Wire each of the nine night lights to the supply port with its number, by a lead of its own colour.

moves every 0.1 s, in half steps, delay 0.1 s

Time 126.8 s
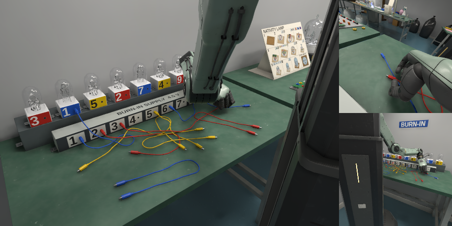C531 R563639495525593526573500432012t522534629i523579631m508552589r487548579e527573414

R500512500
hold
hold
Rt500501500i500498500
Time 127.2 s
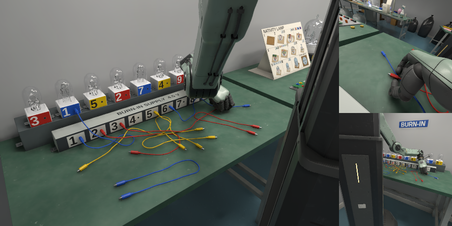C531 R564641496525593526573500432012t522534629i523579631m508552589r487548579e527573414

Rt501504500i501495500
Ri501495500
Rt500504500i500495500
Rt500502500i500495500
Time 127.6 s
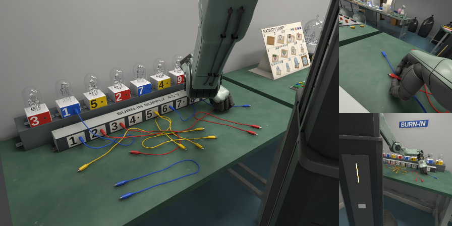C531 R564641496524593526573500432007t522537629i524574631m508552589r487548579e527573414

Rt500502500i501495500
Rt500502500i501494500
Rt500503500i501494500
Rt500498500i501494499
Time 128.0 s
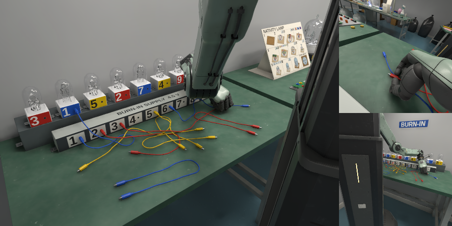C531 R564641496524593526573500432001t522540629i525568631m508552589r487548579e527573414

Rt500503498i500496497
Rt501512495i502489493m500500497r500501497
Rt502520490i503483489m500500496r500500496
Rt503521489i504482488m500500496
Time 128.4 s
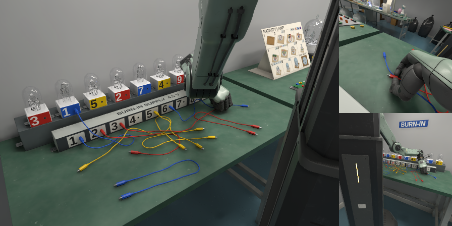C531 R563641496524593526573500432000t522541628i525565630m508552589r487548579e527573414

Rm500500496r500500497
Rt503517492i503484490m500500496r500500497
Rt502513494i502488493m500500496r500500497
Rt501510496i502490495m500500496r500501497
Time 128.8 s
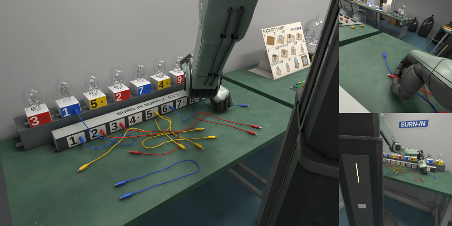C531 R564641496524593526573500432000t522542628i525565631m508552583r487549574e527573414

Rm500500496r500501497
Rm500500496r500501497
Rt502512494i503488493m500501497r500501497
Rt502514494i503487493
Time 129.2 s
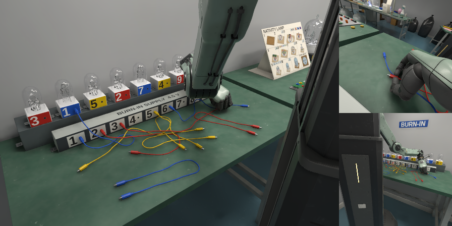C531 R563641496524593526573500432000t522542629i526565631m508552577r486550570e527573414

Rt502516492i499486491m500501499r500502498
R501496498t503512494i498490493m500501499
R502486494i503489493
R506476490t502511495i500489494
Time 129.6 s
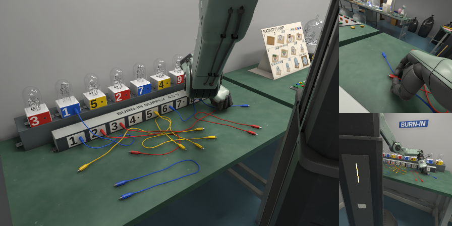C531 R564640495524593526573500432000t521542629i528565632m508554575r486552567e527574413

R509472489i498490494
R509474489
R504484493
R501496498
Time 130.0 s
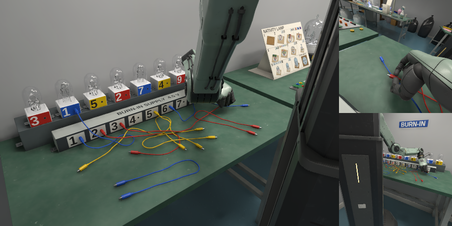C531 R565635493524593526573500432000t521542629i526565632m508554575r486552567e527576411

hold
hold
hold
hold
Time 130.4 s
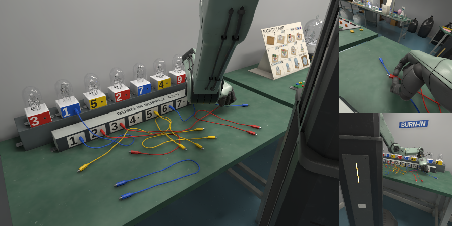C531 R565634493524593526573500432000t521542629i527565632m508554575r486552567e528576410

R509502482500496500500
R519508463500492500500
R525512450500490500500t503512495i501488493
R527510446500490500500t502511495i500489493
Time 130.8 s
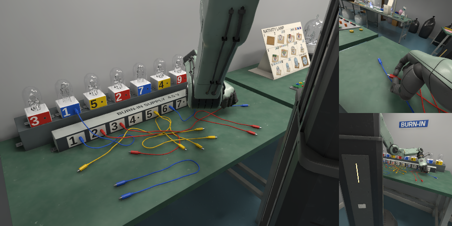C531 R567635489523593527575500434000t521542629i527565632m508554575r486552567e528579405

R530512446500490500500t502511495
R530514450500490500500
R524520470500494500500
R515522491501496498500
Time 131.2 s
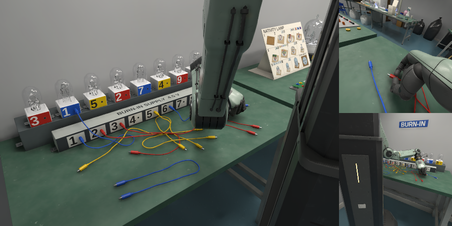C531 R574638477520594529581501441000t521542629i525565632m508554575r486552567e531587389

R507514500
hold
Rt502512494
Rt503514493i503487491
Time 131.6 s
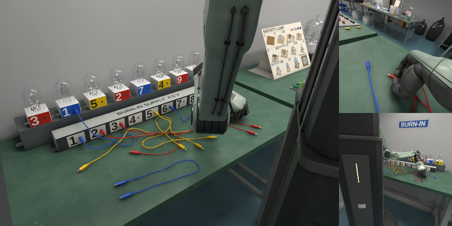C531 R576641477521593530581500442000t521542629i525565632m508554575r486552567e531587388

Rt503516492i504485490
Rt502512494i503488493
Rt501504498i501496498
Rt500499500i498500500
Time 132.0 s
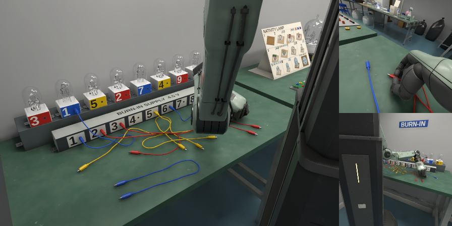C531 R576641477521593530581500442000t522542629i527565632m508554575r486552567e531587388

Ri495501500
R500502500t500499500i499501500
Rt500499500i499502500
Rt500496500i499504500
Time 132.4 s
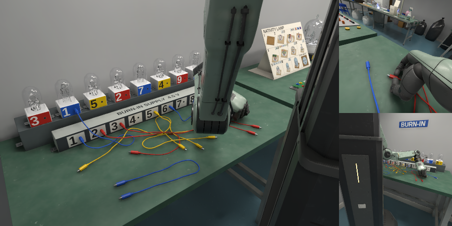C531 R576641477521593529581500442001t521540629i525566632m508554575r486552567e531587389

Rt500492500i498510499m500499505r500498504
Rt501490501i499512499m500499507r500499506
Rt501495500i499508499m500500507r500499506
Ri500502499m500500507r500499507
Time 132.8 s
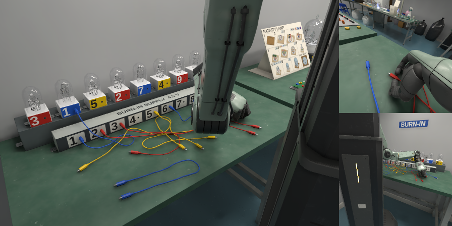C531 R576641477521593529581500442015t522531629i523578631m508553581r486550572e531587389

Rt500501499m500500506
Rt500502500m500499505r500499505
Rt500502500
Rt500503500
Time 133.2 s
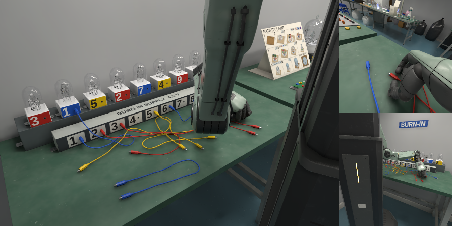C531 R576641477521593529581500442015t522532629i523578630m508553588r487549578e531587389

Rt500502500
Rm500500501
R500498500
R500486500
R500474500
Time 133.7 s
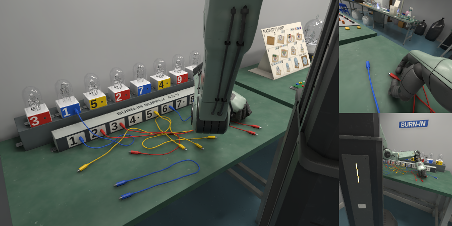C531 R576640477521593529581500442012t522535629i523578630m508552590r487549580e531587389

R500470500
R500474500
R500486500
R500496500
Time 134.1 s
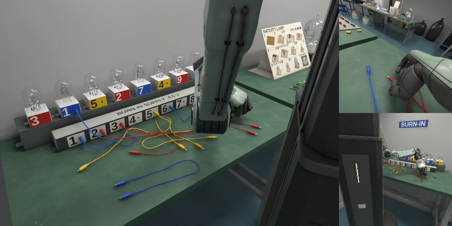C531 R576634477521593530581500442011t522535629i523578630m508552590r487549580e531587389

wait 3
R500502500
Re502490501
Re500480500
Re500474500
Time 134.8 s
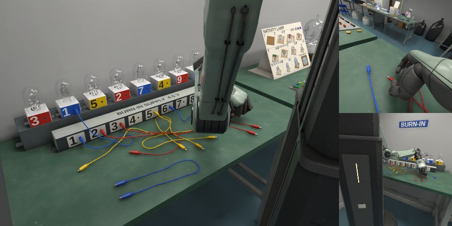C531 R576634477521593529581500442011t522535629i523578630m508552590r487549580e531585389

Re500472500
Re502468501
Re501464503
Re501460503
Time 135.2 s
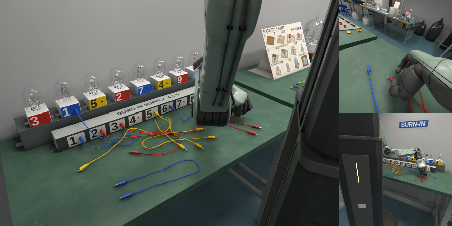C531 R576635477521593529581500442011t522535629i523578630m508552590r487549580e531580389

Re500458504
Re501458506
Re501458506
Re500458507
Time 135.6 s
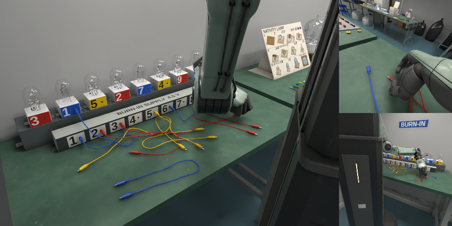C531 R576635477521593529581500442011t522535629i523578630m508552590r487549580e531568390

Re500462507
Re500466507
Re500470507
R500498500e500474507
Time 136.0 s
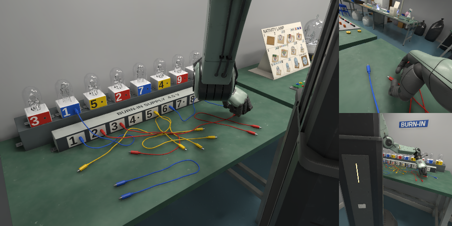C531 R576635477521593529581500442011t522535629i523578630m508552590r487549580e531560392

Re501480506
R500496500
R500498500
hold
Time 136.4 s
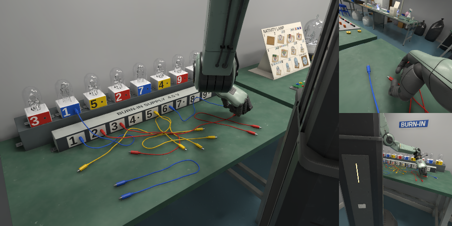C531 R576634477521593529581500442011t522535629i523578630m508552590r487549580e531558392

hold
hold
R500494488500510500500
R500486474500520500500t500499500i500501500
R502482461499532502500
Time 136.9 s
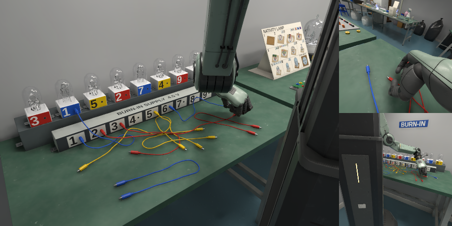C531 R576634475522593528578500437012t522535629i523578630m508552590r487549580e531558392

R502480449499542502500t500498500i500502500
R501482439500552500500
R503488433498558499500t500498500
R505494437497554501500
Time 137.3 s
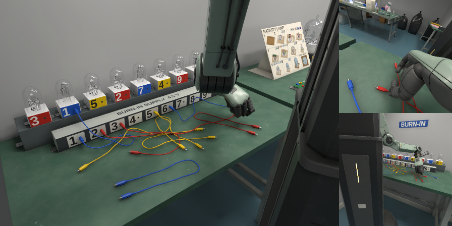C531 R577630462530593520552501415014t522533629i523580630m508552590r487549580e532558392

R504500446497546501500i500501500
R503504459498534499500
R503504473498524499500
R501502487499512502500
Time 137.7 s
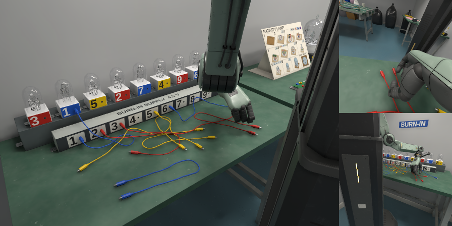C531 R578630451535593509524500403016t522532629i523581630m508552590r487549580e534558393

hold
hold
hold
R515508503
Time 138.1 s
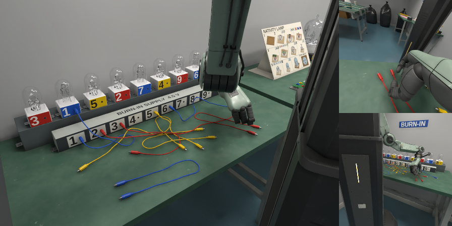C531 R578630450535594508521500402016t522532629i523581630m508552590r487549580e535558393

R532516506500502500500
R546522510
R551526514
R541530510
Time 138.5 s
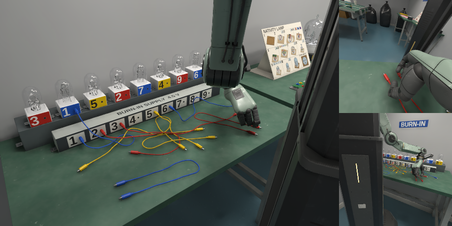C531 R587635452534594507520500402016t522532629i523581630m508552590r487549580e539554399

R526530507501502498500
R512528503
R503522499
hold
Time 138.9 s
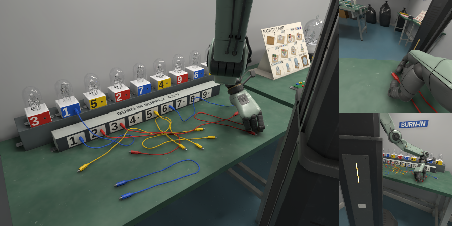C531 R591641453535593507519500402016t522532629i523581630m508552590r487549580e542551404

R500504500
Rr500499500
Rt500503500i500497500
Rt500505500i500495500
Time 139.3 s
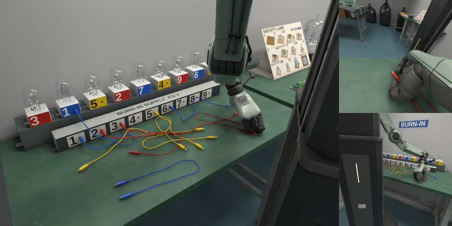C531 R590641453535593507519500402015t523532628i523581630m508552590r487548580e542551404

hold
Ri500496500
R499502497
Rt499502500
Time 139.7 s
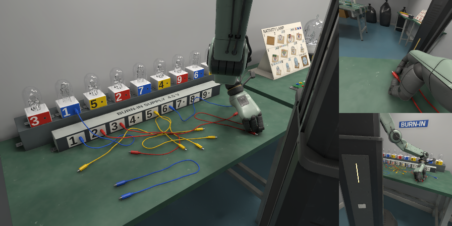C531 R591641453535593507519500402008t523537628i524575630m508552590r487548580e542551404

hold
Rt500501499i501497499m500500499
Rt501509496i502489495m500500497r500501497
Rt501515493i503484492m500499496r500500496
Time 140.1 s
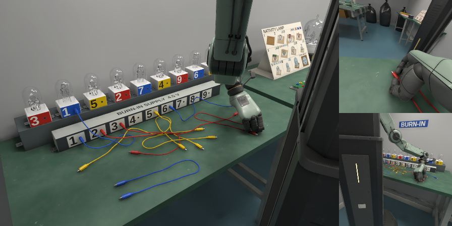C531 R591641453535593507519500402005t523539627i524573629m508552589r487548579e542551404

Rt502516493i503485493m500500496
Rm500500496r500500497
Rt502516492i502485492m500500496r500500497
Rt502517492i500483491m500500496r500500497
